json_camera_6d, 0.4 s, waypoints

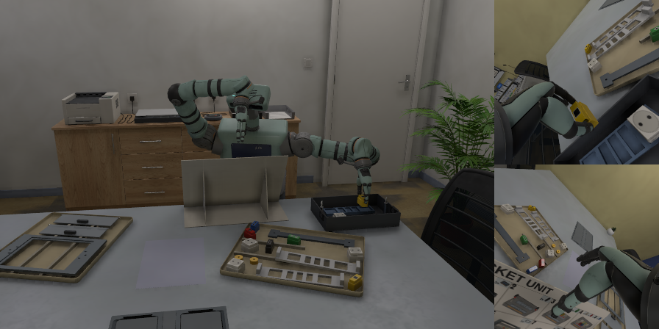R -17 -109 1589, 0 95 31, -12 31 -94, 81, tips 13 -10 103, 18 89 104, 3 90 105. L 439 130 1570, -1 96 30, -14 -29 95, 24, tips 14 -14 104, 12 -65 105, 5 -37 53. Base. Camera 742, 0 -95 -31
{"right": {"position": [-0.017, -0.109, 1.589], "rotation": [0.992, 0.038, -0.117, -0.123, 0.308, -0.943], "gripper": 0.081, "thumb": [0.013, -0.010, 0.103], "index": [0.018, 0.089, 0.104], "middle": [0.003, 0.090, 0.105]}, "left": {"position": [0.439, 0.130, 1.570], "rotation": [-0.990, 0.037, -0.137, -0.142, -0.293, 0.946], "gripper": 0.024, "thumb": [0.014, -0.014, 0.104], "index": [0.012, -0.065, 0.105], "middle": [0.005, -0.037, 0.053]}, "base": [0.000, 0.000, 0.000]}

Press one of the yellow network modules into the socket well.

{"right": {"position": [-0.017, -0.108, 1.588], "rotation": [0.992, 0.039, -0.118, -0.124, 0.309, -0.943], "gripper": 0.081, "thumb": [0.013, -0.010, 0.103], "index": [0.018, 0.089, 0.104], "middle": [0.003, 0.090, 0.105]}, "left": {"position": [0.471, 0.163, 1.632], "rotation": [-0.990, 0.043, -0.137, -0.144, -0.310, 0.940], "gripper": 0.009, "thumb": [0.015, -0.053, 0.088], "index": [0.018, -0.026, 0.089], "middle": [0.005, -0.038, 0.052]}, "base": [0.000, 0.000, 0.000]}
